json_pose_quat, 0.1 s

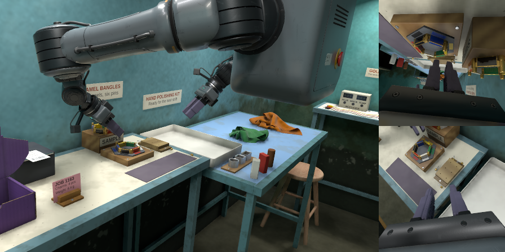R 414 -221 142, 40 53 -74, 77 -64 -4, 34. L 538 16 87, -18 -69 -70, 97 -26 0, 14. Base. Camera -237 770 436, 52 -81 -28, -82 -56 9
{"right": {"position": [0.414, -0.221, 0.142], "rotation": [0.170, -0.849, -0.389, -0.315], "gripper": 0.034}, "left": {"position": [0.538, 0.016, 0.087], "rotation": [0.238, 0.730, 0.561, -0.308], "gripper": 0.014}, "base": [0.000, 0.000, 0.000]}

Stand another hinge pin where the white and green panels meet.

{"right": {"position": [0.428, -0.191, 0.125], "rotation": [0.135, -0.895, -0.314, -0.287]}, "left": {"position": [0.535, 0.025, 0.114], "rotation": [0.239, 0.726, 0.568, -0.305], "gripper": 0.034}}
